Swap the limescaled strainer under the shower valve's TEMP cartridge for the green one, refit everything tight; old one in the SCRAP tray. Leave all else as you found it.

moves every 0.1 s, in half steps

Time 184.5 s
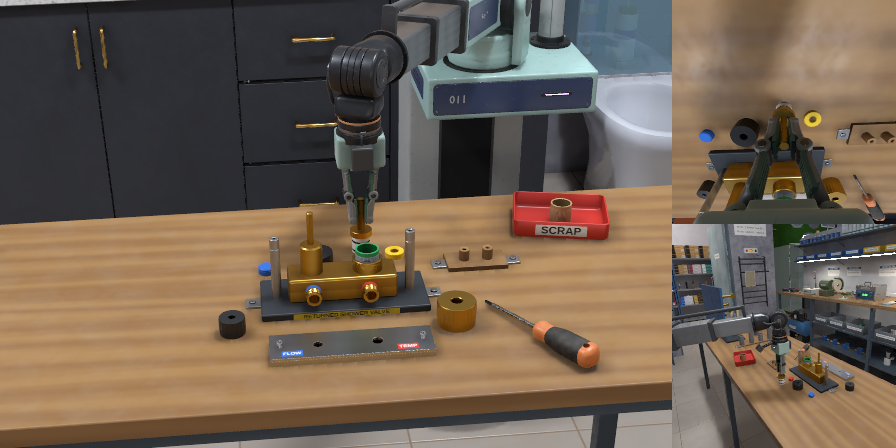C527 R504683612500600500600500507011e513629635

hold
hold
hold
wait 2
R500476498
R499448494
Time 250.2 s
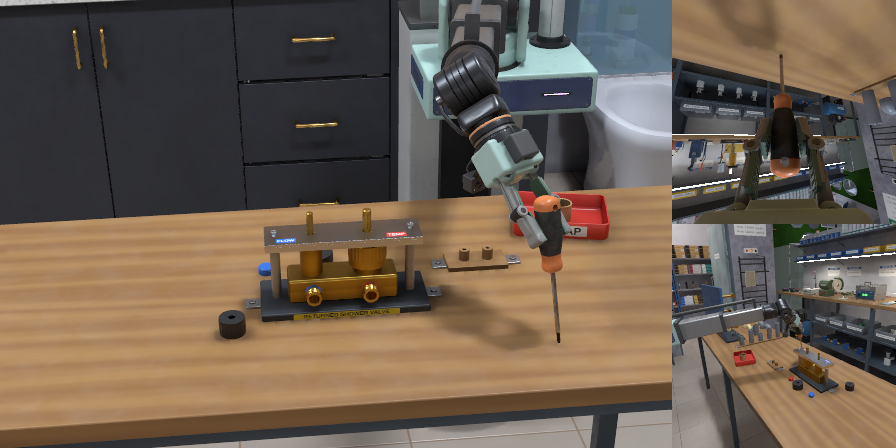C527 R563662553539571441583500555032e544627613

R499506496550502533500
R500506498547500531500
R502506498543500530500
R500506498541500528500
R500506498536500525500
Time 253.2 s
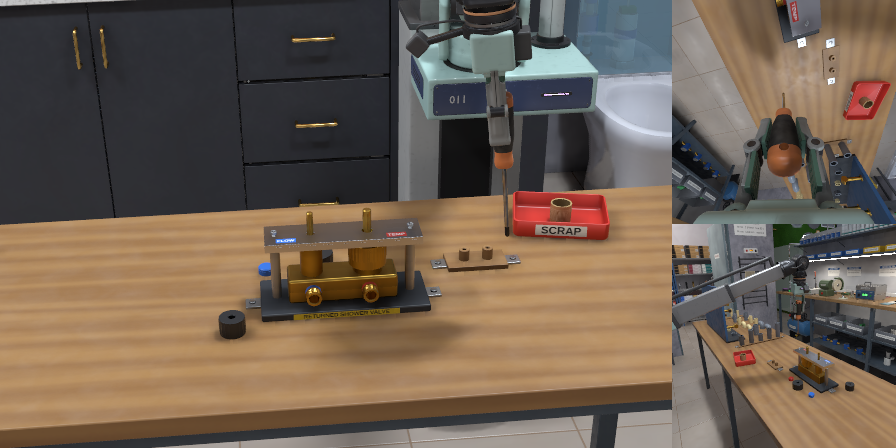C527 R545628564511599499507501600030e543579588

R393472563500416514500
R396486561498424512500
R405496555498434510500
R426508542497446509500
R451520526497458507500
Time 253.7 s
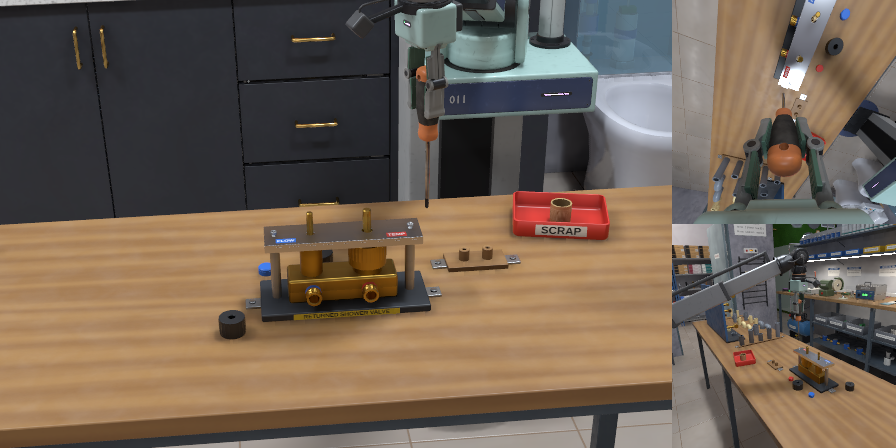C527 R523624577502600501453500588030e528576599

R474524512499472504500
R491516506498484502500
hold
hold
R500500500
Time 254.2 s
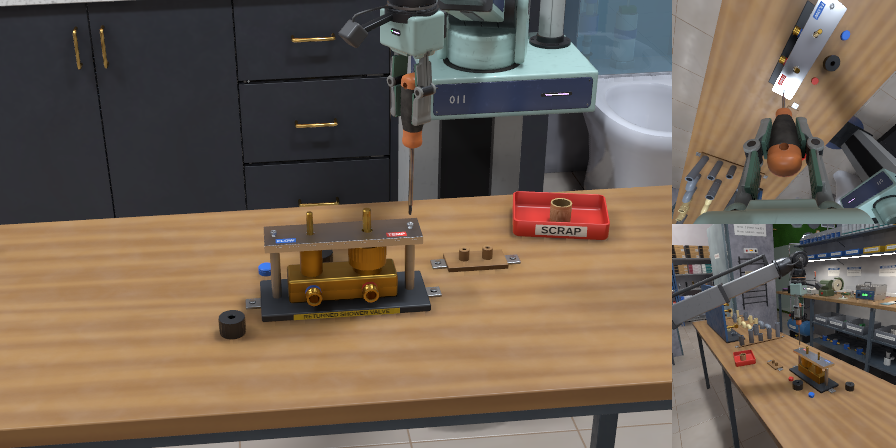C527 R520627578500600500442500582030e526579601

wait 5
R500506500
R500510502
R500514502
R500514502
R500514500
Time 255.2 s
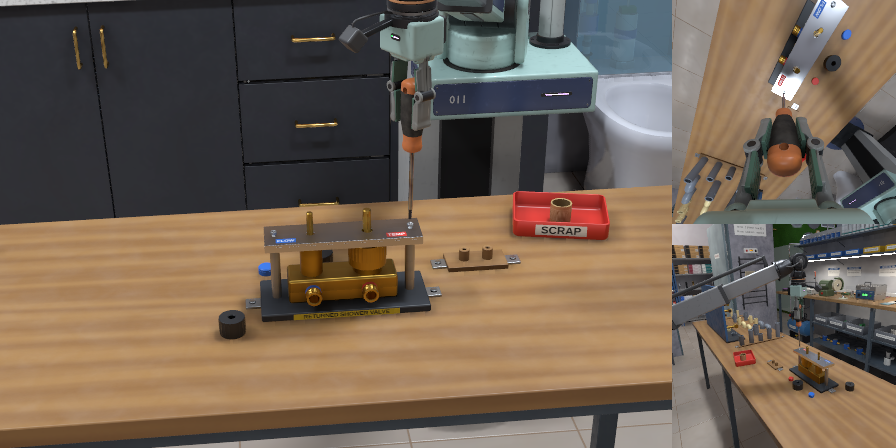C527 R520630578500600500442500582030e526581601

R500512500
R500510500
R500510500
hold
hold
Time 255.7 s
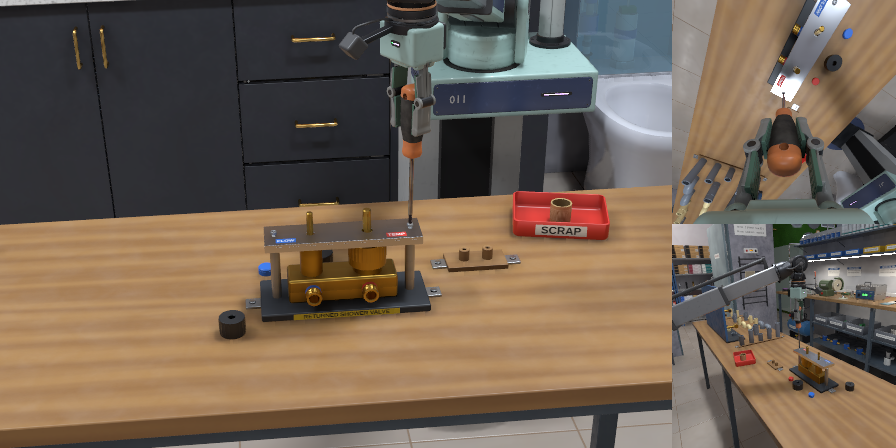C527 R520631579500600500442500582030e526583601

R500506500500550500500
R500506500500600500500
R500506500500634500500
R502504500500644500500
R502504500500648500500
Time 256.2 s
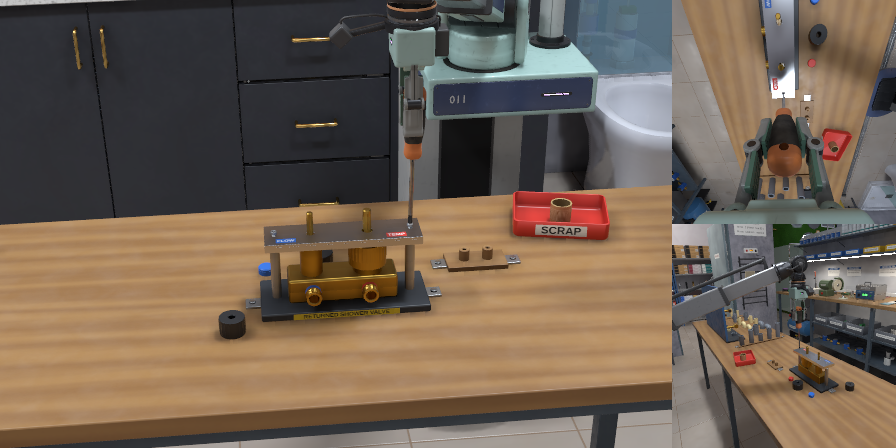C527 R520632579500600500506500600030e526583601

R502504500500648500500
R502504500500648500500
R502504500500648500500
R502504500502648500500
R500504500502648500500
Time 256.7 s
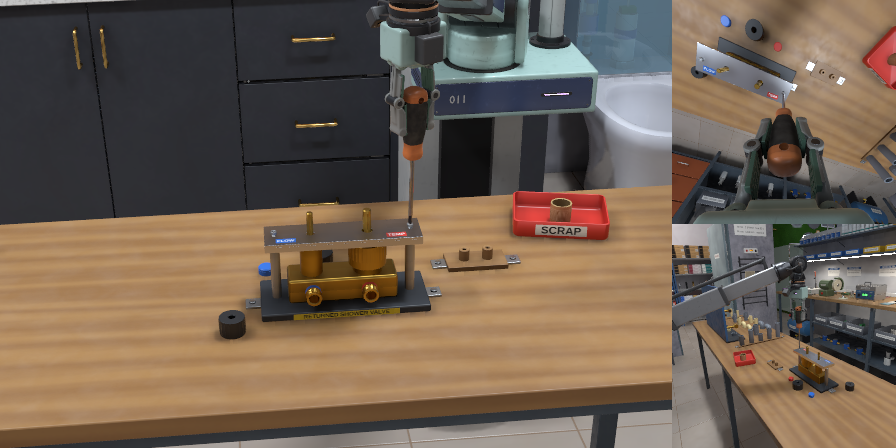C527 R521632578500600499592500539030e527583602

R500504498502648500500
R500504500500648500500
R500504500500648500500
R500504500500648500500
R500504498502648498500
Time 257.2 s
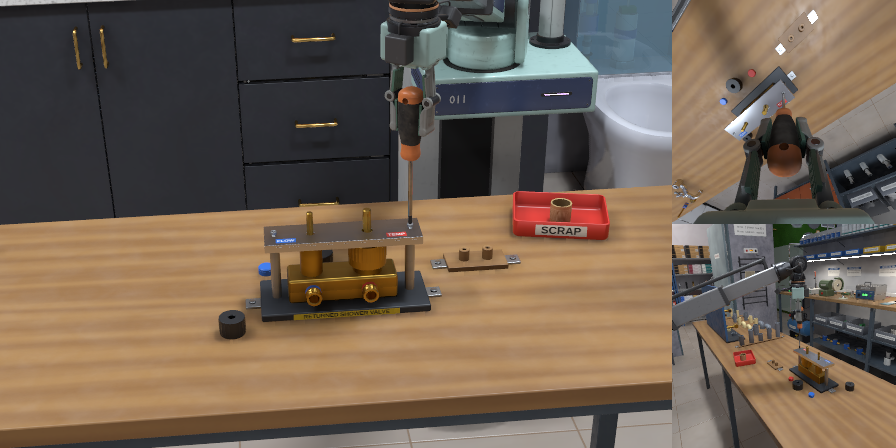C527 R521632578499600499576500435030e527583601

R500504498502648498500
R500504498502648498500
R500504500500648500500
R500504500500648500500
R500504500500648500500
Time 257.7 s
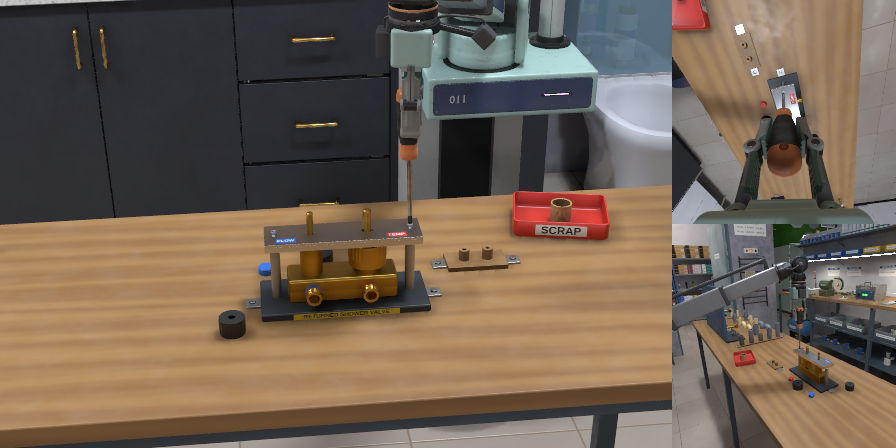C527 R520632578499600500486500401030e527583601

R500504500500648498500
R500504500500640498500
R500500500500600498500
R500494500500544500500
R502494500500470500500
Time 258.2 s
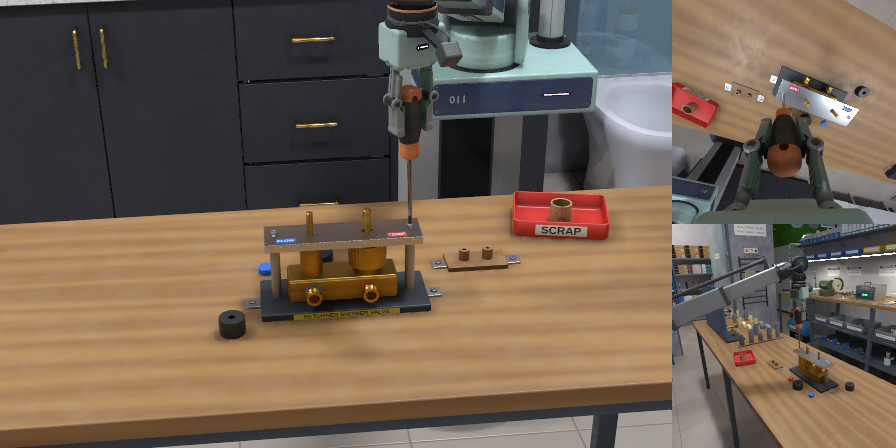C527 R520632578500600500411500455030e526583601

R502494500500412500500
R502496500500376498500
R502498500500362500500
R502500500500360500500
R502500502500358500500
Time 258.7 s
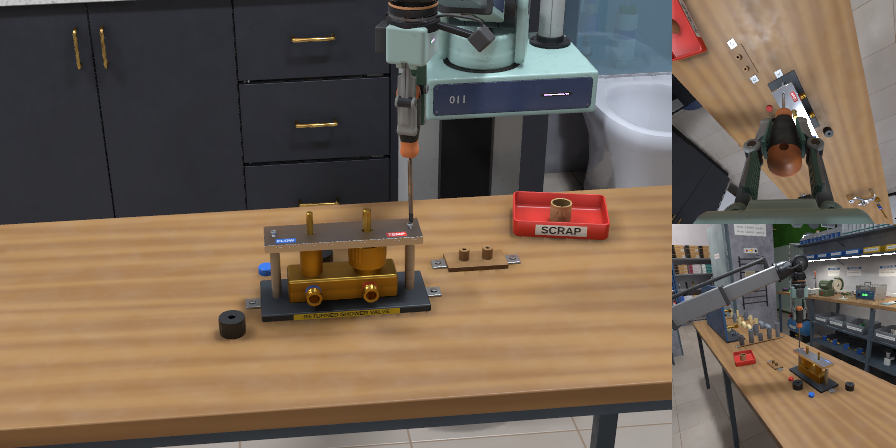C527 R521631578500600500464500407030e527582601

R500500500500358500500
R500500502500358500500
R500500502500360500500
R500500502500360500500
R500498502500358500500
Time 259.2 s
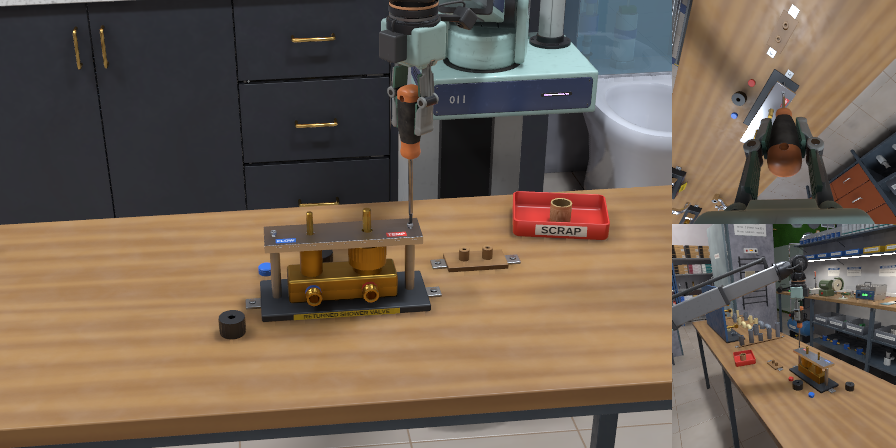C527 R521631578500600500564500423030e527582601

R500498500500358500500
R500500502500358500500
R500500500500358502500
R498500502500358502500
R498500500500358500500
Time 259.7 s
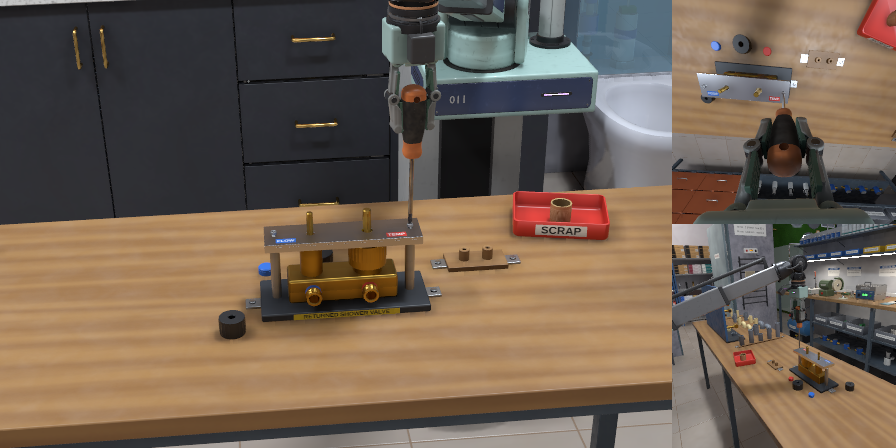C527 R521631578500600500598500520030e527582601

R498500500500358500500
R498500500500360500500
R500500500500360500500
R500498500500358500500
R500498500500358500500
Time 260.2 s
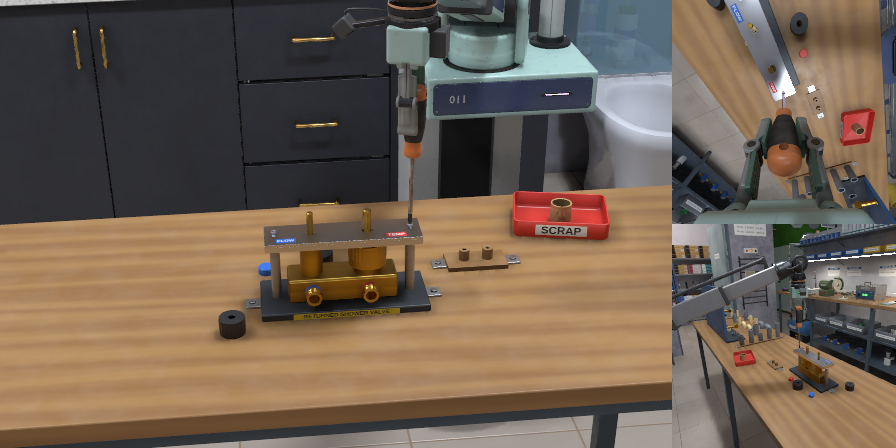C527 R520631578500600500520500598030e526582601

R498500500500366500500
R498506500500406500500
R498510500
R500508500500484500500
hold
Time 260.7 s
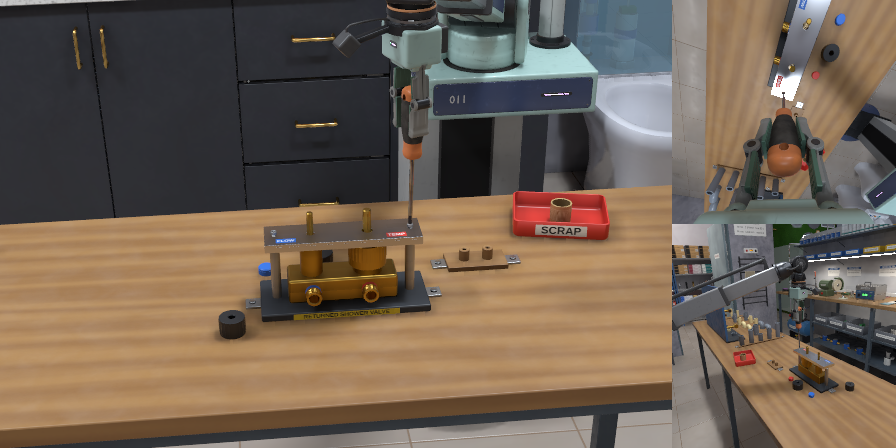C527 R520632578500600500458500591030e526583601

hold
hold
R500504500500548500500
R500504500500596500500
R502504500500632500500
